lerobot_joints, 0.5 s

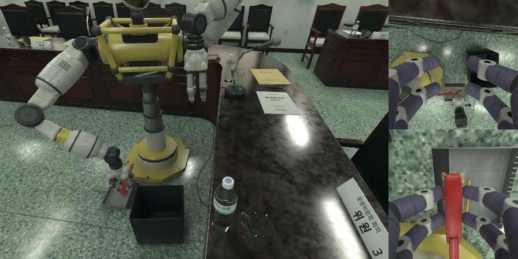R joints 61 32 -121 100 -128 53 7, 405 -225 134, -7 1 -100, -15 -99 0, 30, tips 29 -27 234, 29 28 233, -29 28 234, -29 -27 234. L joints -16 147 34 130 -47 64 46, 460 309 883, 1 7 -100, 98 -18 0, 50, tips 30 38 235, 29 -38 234, -29 -38 235, -29 38 235. Torso joints 398. Camera 1411 183 1359, -80 9 -59, 11 99 1
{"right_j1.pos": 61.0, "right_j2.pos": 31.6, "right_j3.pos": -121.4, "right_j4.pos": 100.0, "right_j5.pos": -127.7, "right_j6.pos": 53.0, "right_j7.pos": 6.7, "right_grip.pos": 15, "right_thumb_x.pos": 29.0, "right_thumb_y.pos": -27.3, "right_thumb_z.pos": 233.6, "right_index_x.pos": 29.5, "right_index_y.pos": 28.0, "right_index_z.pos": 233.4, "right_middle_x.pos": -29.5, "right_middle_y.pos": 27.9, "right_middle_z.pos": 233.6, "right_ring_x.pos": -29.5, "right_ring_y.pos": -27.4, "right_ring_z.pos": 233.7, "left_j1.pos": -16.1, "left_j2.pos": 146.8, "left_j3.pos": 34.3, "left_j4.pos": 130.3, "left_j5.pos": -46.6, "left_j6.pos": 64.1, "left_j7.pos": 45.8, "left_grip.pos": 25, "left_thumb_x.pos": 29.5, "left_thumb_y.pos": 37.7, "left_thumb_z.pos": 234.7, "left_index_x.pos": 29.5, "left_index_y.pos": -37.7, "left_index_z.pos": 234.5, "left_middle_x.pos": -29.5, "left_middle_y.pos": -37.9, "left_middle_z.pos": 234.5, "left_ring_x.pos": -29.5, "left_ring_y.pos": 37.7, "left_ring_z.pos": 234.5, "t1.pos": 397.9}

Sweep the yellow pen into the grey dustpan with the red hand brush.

{"right_j1.pos": 65.9, "right_j2.pos": 34.5, "right_j3.pos": -120.1, "right_j4.pos": 107.1, "right_j5.pos": -124.4, "right_j6.pos": 56.9, "right_j7.pos": 9.4, "right_grip.pos": 7, "right_thumb_x.pos": 29.0, "right_thumb_y.pos": -10.4, "right_thumb_z.pos": 227.0, "right_index_x.pos": 29.5, "right_index_y.pos": 2.2, "right_index_z.pos": 223.7, "right_middle_x.pos": -29.5, "right_middle_y.pos": 1.9, "right_middle_z.pos": 223.1, "right_ring_x.pos": -29.5, "right_ring_y.pos": -1.4, "right_ring_z.pos": 223.3, "left_j1.pos": -16.2, "left_j2.pos": 146.9, "left_j3.pos": 34.3, "left_j4.pos": 130.4, "left_j5.pos": -46.7, "left_j6.pos": 63.9, "left_j7.pos": 45.9, "left_grip.pos": 25, "left_thumb_x.pos": 29.5, "left_thumb_y.pos": 38.2, "left_thumb_z.pos": 234.6, "left_index_x.pos": 29.5, "left_index_y.pos": -37.9, "left_index_z.pos": 234.5, "left_middle_x.pos": -29.5, "left_middle_y.pos": -38.0, "left_middle_z.pos": 234.5, "left_ring_x.pos": -29.5, "left_ring_y.pos": 38.5, "left_ring_z.pos": 234.4, "t1.pos": 399.0}
